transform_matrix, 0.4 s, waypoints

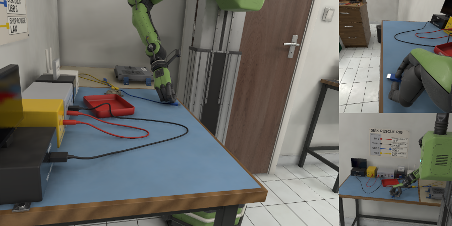R 272 -346 5, 22 42 -88, 89 -45 0, 4, tips 18 33 106, 18 61 108, 6 43 74, -10 40 66. Base. Camera 1098 -663 268, -89 32 -33, 31 95 10
matrix: 0.399 0.891 0.215 0.272 0.785 -0.454 0.422 -0.346 0.474 0.001 -0.881 0.005; gripper: 0.004; thumb: 0.018 0.033 0.106; index: 0.018 0.061 0.108; middle: 0.006 0.043 0.074; ring: -0.010 0.040 0.066
base: 0.000 0.000 0.000

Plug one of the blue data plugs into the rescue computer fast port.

matrix: 0.344 0.914 0.214 0.277 0.827 -0.403 0.392 -0.349 0.445 0.042 -0.895 0.005; thumb: 0.017 0.033 0.106
